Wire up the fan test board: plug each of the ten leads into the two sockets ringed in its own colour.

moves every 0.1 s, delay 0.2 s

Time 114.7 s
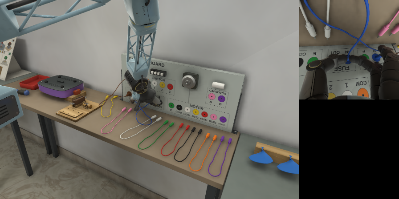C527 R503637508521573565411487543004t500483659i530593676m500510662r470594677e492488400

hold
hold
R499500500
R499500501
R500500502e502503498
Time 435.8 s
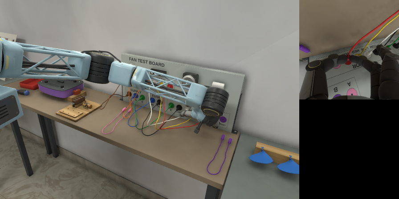C527 R566636466507570571417465543004t500483658i530591678m500511662r470591677e452569452

R501500504500501499500
R502500506
R502500507500501499500
R503500506
R503500506
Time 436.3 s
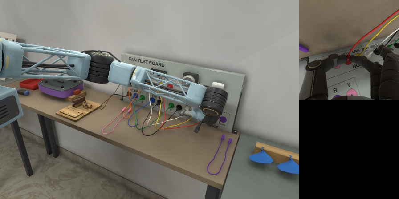C527 R566636468508570571417466543004t500483658i530594676m500511662r470593676e451569453

R502499506500499500500
R502499504500498500500
R502500502501497499500
R501500502
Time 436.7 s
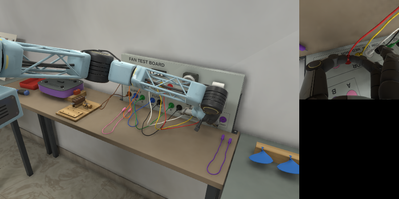C527 R567636470508570571417466543004t500483658i530594676m500511662r470593676e452568453

R500500503e501504498
R500499503500499500500t500511495m500482489r500501500
R500500502t500513493m500479486
Rt500515492i500501500m500476484
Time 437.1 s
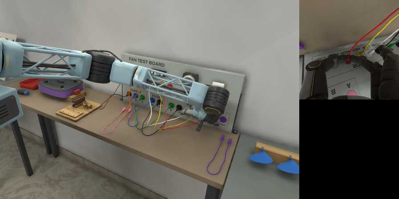C527 R568636471507570571415466541004t500483658i530594676m500511662r470593676e453569452

Rt500517490m500472480
Rt500519488m500469477
R499500502t500521486m500467473
R498499503
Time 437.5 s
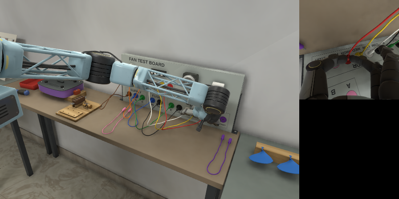C527 R568636471507570571415467540004t500483658i530595676m500511662r470594676e453569451

R499499504
R500499505
R501500506
R501500506
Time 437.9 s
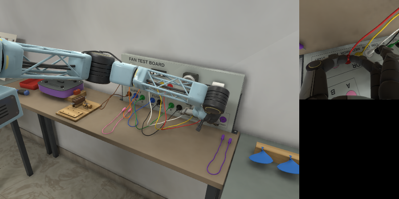C527 R568636471507570571415467541004t500483658i530595676m500511662r470594676e453569452

R500499505
hold
hold
Rt500520487m500468474
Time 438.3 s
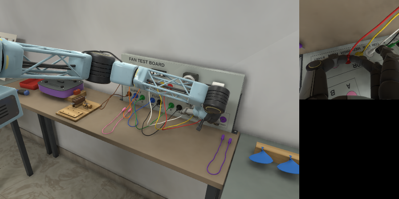C527 R568636472507570571415467541004t500483658i530595676m500511662r470595676e453569451

R499500502t500510495m500483490
R499500501t500499500m500499500
R499501500m500501500
R499501499501499500500
R498503496501496500500t500499500m500502500
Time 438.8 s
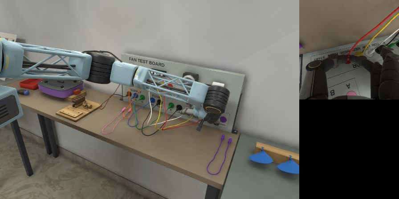C527 R568636472507570571415467540005t500482658i530595676m500511662r470594676e453569451

R496504495501494499500t500498500m500502500
R496506496501495499500t500494500i500504498m500506500r500504498
R497506499i500516491m500508499r500515492
Rt500497499i500517491m500505498r500517491
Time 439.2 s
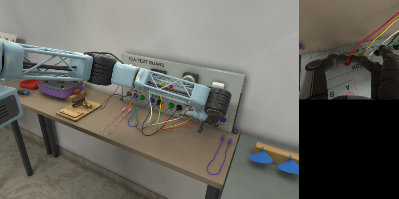C527 R567637471503569573412467535009t500481658i530595676m500513662r470595676e454570450

R500502500t500501499i500516490r500516490
Rt500505500i500516487m500496499r500518487
Rt500507500i500512490m500494499
hold
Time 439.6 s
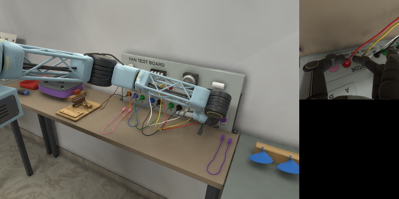C527 R566639471502568573412467534017t500478658i530614665m500519661r470613666e455571449

Rt500504500m500495500
Rt500503500m500495500
Rt500503500m500495500
Rt500499500m500498500
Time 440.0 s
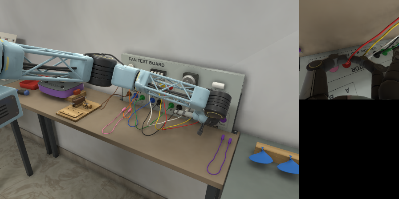C527 R566639471502568573412467534005t500484658i530624657m500512660r470625657e455571449

Rt500503498i500498502m500494497r500499501
Rt500507496i500494505m500489494r500495504
Rt500510494i500493506m500485491r500491507
Rt500510494i500492506m500485491r500492506
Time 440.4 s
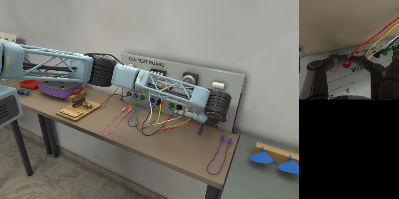C527 R566639471502568573412467534001t500484658i530623658m500509660r470624658e455571449

Rt500510494i500492506r500492506
Rt500511494i500492506m500485491r500492505
R500499501i500492505r500492505
R500499503i500492505r500492505
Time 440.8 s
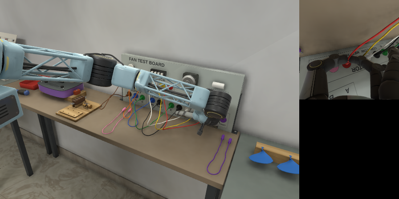C527 R566639471502568573412467534000t500485658i530614666m500508659r470613666e455571449

R501499505t500511494i500492505r500492505
R502499507i500492505m500484490r500492505
R503499508i500492504r500492504
R503498510
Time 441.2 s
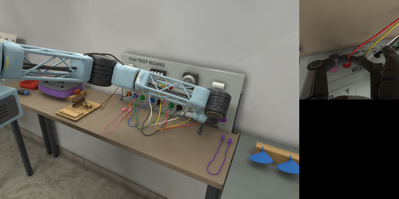C527 R567639471502569573412467534000t500486657i530604672m500508659r470603672e455571449

R503499511i500496502m500484491r500496502
R503499512i500497501r500497501
R502500510
R502500511
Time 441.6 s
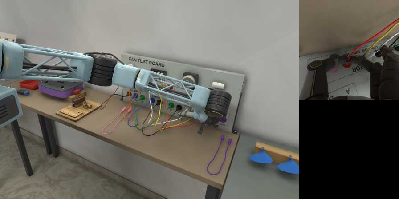C527 R567639473503569573412466535000t500486657i530597675m500508658r470596676e455570449

hold
hold
hold
hold
R501499509t500509496m500485492r500501500
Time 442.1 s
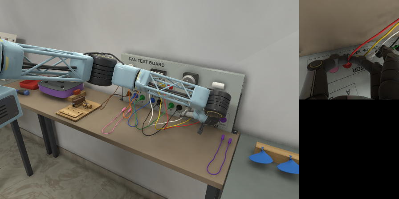C527 R568640473503568573413467535000t500487656i530595676m500508658r470595676e455570449

R501499507500498500500t500504498i500508496m500492496r500509496
R501498505t500496501i500517491m500505500r500520489
R500498504t500490502i500522486m500513502r500517490
R500498502t500490502m500514502r500516489e500503499
R499499499t500491502i500513490r500514489
R499498495t500493502m500503501
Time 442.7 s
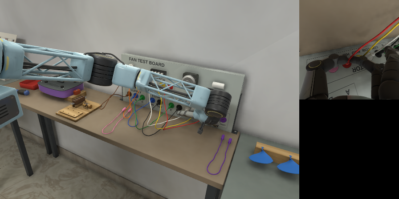C527 R567639473502568573412466534012t500481657i530614665m500516659r470613666e455570449

R499496491t500498500i500505496
R498491488t500501500
R497488484499501500500
R497485478496502499500
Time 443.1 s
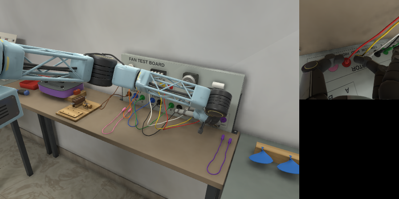C527 R567638472502568573412467534025t500474658i530623658m500522660r470624657e455571449

R497484470493504499500
R499483459489506499500e493501505
R499483450486507499500e493504503
R498488445483506500500e495508500
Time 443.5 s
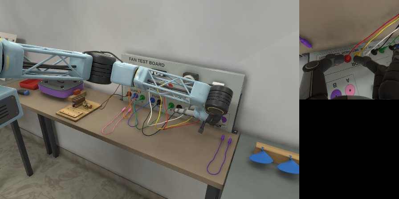C527 R566633462505572569413469538023t500476658i530624657m500522660r470625657e454569451

R497493444481505501500e501506497
R498503444480504504500e506497497
R498509446480502505500
R497513448480501506500e511499492
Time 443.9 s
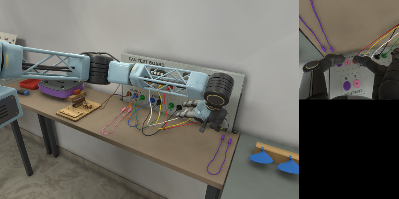C527 R565628438511587548417481552022t500476658i530624657m500522660r470625657e453571451

R497515449480501507500e510500492
R498512458484501506500e509500493
R498510468487501505500e507501494
R499506482e504499497
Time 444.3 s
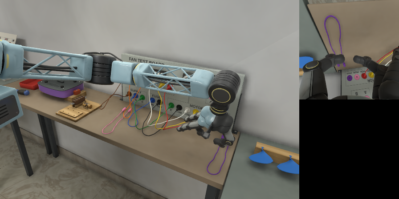C527 R564632419505596527419488557022t500476658i530624657m500522660r470625657e456570449

Re501497500
hold
R500500501499500500500
R499502500
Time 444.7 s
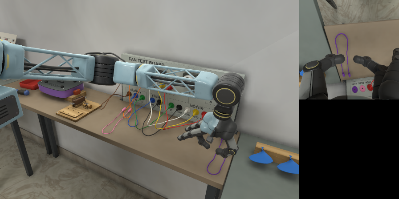C527 R564635410502599517420491559022t500476658i530624657m500522660r470625657e458570447

R499512500499499500500
R499522500e499502500
R499527500499498500500e501497501
R499524500
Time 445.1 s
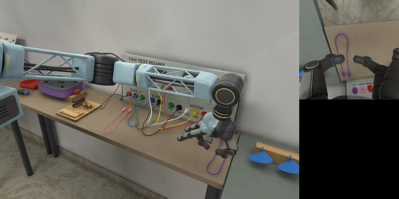C527 R564637410502599515420492559022t500476658i530624657m500522660r470625657e457571447

R499521500
R500517500
R500514500500500500500
R499511499
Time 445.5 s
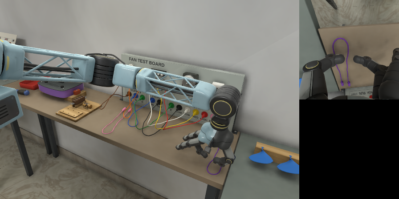C527 R563647410501599515419492558022t500476658i530624657m500522660r470625657e457571447

R500507500
hold
Rt500500501m500498500
Rt500503501m500495499
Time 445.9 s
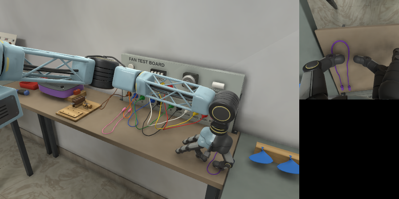C527 R564651410501599514418493557022t500477657i530624657m500522660r470625657e457573447

Rm500495500
Rt500503501m500495500
Rt500503501m500495500
Rm500495500
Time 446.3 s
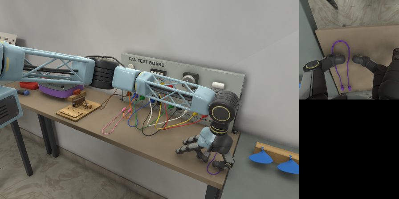C527 R564651410502599514419493558016t500478656i530624657m500518660r470625657e457573447

Rt500503501m500495500
Rt500503501m500495500
Rt500503501m500495500
Rt500503501m500495500
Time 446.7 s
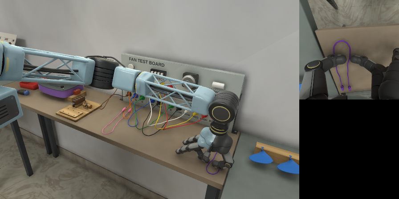C527 R564651410502599514419493558007t500481656i530624657m500512660r470625657e457573447

Rt500503501m500495500
Rt500503501m500495500
Rt500503501
Rt500504501
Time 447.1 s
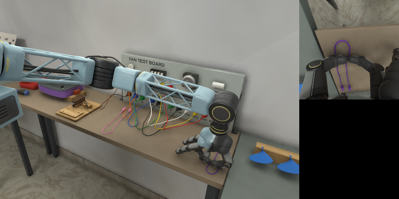C527 R564651410501599514419493558000t500485657i530624657m500506660r470625657e457573447

Rt500501501
Rt500506497i500497502m500489493r500497503
Rt500513492i500493506m500478484r500493506
Rt500518488i500492506m500470476r500493506
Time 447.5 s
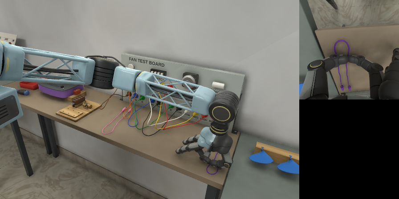C527 R564651410501599514419493558000t500486657i530624657m500505660r470625657e457573447

R499502501t500518488i500492506r500492506
R499496500i500492506r500492506
R499489499t500519487i500492505m500470475r500492506
R497484492500499500500i500492505m500469474r500492505
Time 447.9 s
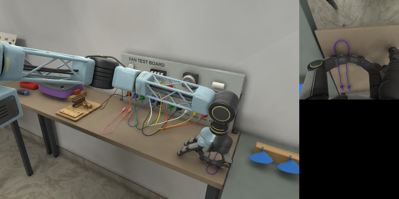C527 R564651410501599514419493558000t500487657i530615664m500505660r470616664e457573447

R494485484500497500500t500518488i500492505m500471476r500492505e502498499
R491490476500496501500t500515490i500492505m500475481r500492505e503503496
R490493472500495501500t500512493i500492504m500479486r500492505e505504494
R490494470500493500500i500491504m500480487r500492504e507503493
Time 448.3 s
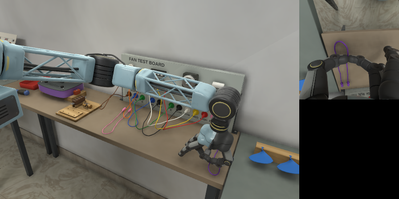C527 R562646406501599515417493555000t500487658i530605671m500505661r470606671e458571447

R491493469500492500500t500514492i500491504m500478484r500496502e509494495
R491494469500491500500t500516490i500495503m500475481e513486495
R492494469500490501500t500518488i500498501m500473477r500499500
R494495468500489501500t500519487m500470475
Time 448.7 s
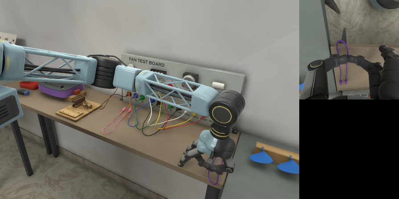C527 R558643392499599515411492545000t500487658i530594676m500504661r470598675e461570445

R497495467499489501500t500520486m500469473
R502496467499488500500i500501500r500498501
R507497469500487500500e519506478
R512499470500486500500e522501476
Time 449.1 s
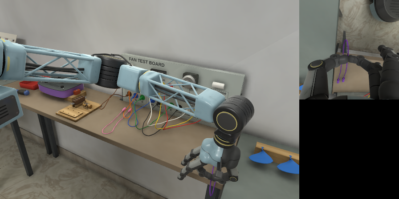C527 R556641380496599514406492533000t500487658i530593676m500504661r470597676e466569441

R517500471500486501500r500499500e525488477
R521502475500486500500e525486476
R523503479500487500500
R525505483499487500500
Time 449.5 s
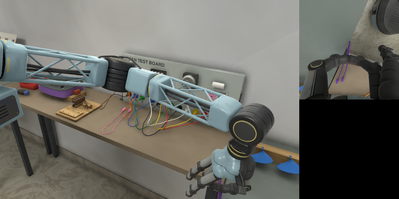C527 R561640368493599514401491513000t500487658i530594676m500504661r470595676e474568432

R527506487499488500500
R525506490500489499500
R520506492501491499500e513496481
R512503495500495499500e508495490
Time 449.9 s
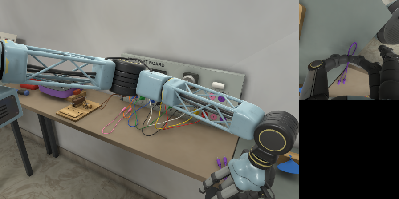C527 R573643361489599511401490493000t500487658i530594677m500504661r470594676e485566418

R505501499500498499500
Rt500517489i500498501m500472478r500498501
Rt500514491i500495502m500477483r500494502
Rt500511493i500495502m500482487
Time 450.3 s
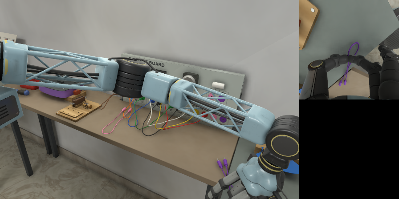C527 R576644360489599511401491488000t500487658i530594677m500504661r470594676e487565415

Rt500510494i500498501m500483488r500498501
Ri500501499r500502499
Ri500503499r500503499
R500497501500501500500r500503499
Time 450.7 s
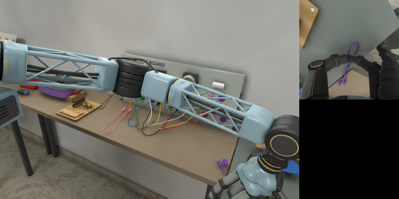C527 R576644360490599511401491488000t500487658i530590678m500504662r470590678e487565415

R499488506500506500500i500503499r500503499
R498478511501511500500
R498470515501515500500
R498467517501517500500t500512493m500480486
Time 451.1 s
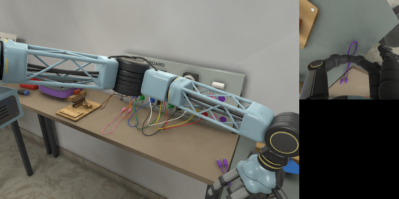C527 R576641361490599512401491493000t500487658i530593677m500504662r470593677e487564416

R498466518501518499500t500514491m500478483
R497467520501519499500t500516489m500475480e492481519
R497469520501519500500t500518488m500472477e491483518
R497471521501519500500t500519486m500470474
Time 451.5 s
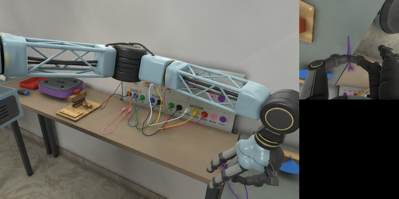C527 R575628368495599515402492517000t500487658i530594677m500504662r470594677e485555424

R497474521501519500500t500520486m500469473
R497475522501519500500
R496476522501519500500
R496477522501519500500
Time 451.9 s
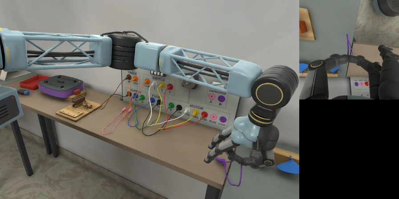C527 R574616377500598517410493544000t500487658i530594677m500505662r470594677e481547432

R496479522501519500500e487488517
R496481519500519500500
R495485517500519500500
R493488515500519500500
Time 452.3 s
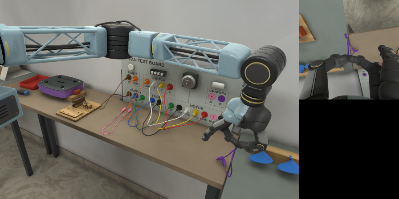C527 R573607386506598518426492567000t500487658i530594677m500505662r470594677e475541439

R493491513500519500500
R493492512500519500500e483496516
R492494511500519500500e485498514
R491495511500519500500e483498515
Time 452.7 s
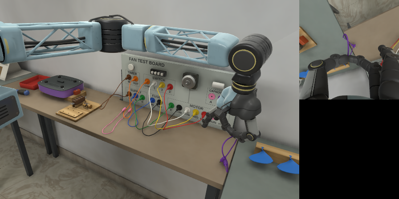C527 R570602392511598516447492584000t500487658i530594677m500505662r470594677e469537446

R491495510500520500500e482498515
R491494510500520500500e483497514
R492496509500518500500e485498512
R493497508500515500500e487500510
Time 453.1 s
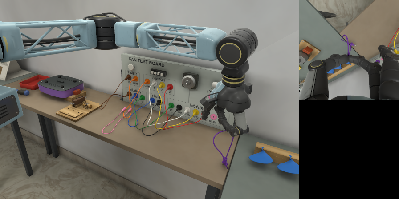C527 R567600396515598512473492596000t500487658i530594677m500505662r470594677e462536452

R496497506500509500500
hold
Rt500519487m500471475
R501500499500500500500t500516490i500497501m500475481r500497501
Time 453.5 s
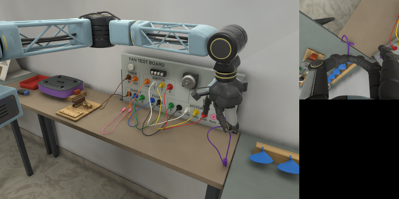C527 R565599399517598509490492599000t500487658i530594677m500505662r470594677e457535456

R500499500t500512492i500495502m500480485r500494502
Rt500510494i500496501m500483488r500496502
Ri500500499r500501500
Ri500503499r500503499
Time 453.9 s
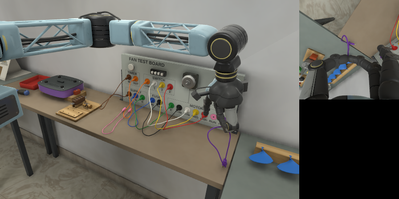C527 R565599399517598509490492599000t500487658i530591678m500505662r470590678e457535456

Rr500503499
Ri500503499
R500499500r500502499
R503494501500496500500
R507487502500491500500
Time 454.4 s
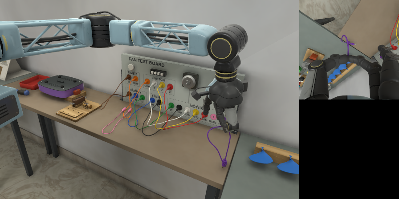C527 R565599399517598509490492599000t500487659i530593677m500505662r470593677e457535456

R510481502500487500500
R510480502500485501500t500512492m500480485
R510480503500485501500t500514491m500477483
R510481504500485500500t500516489m500475480e511491491
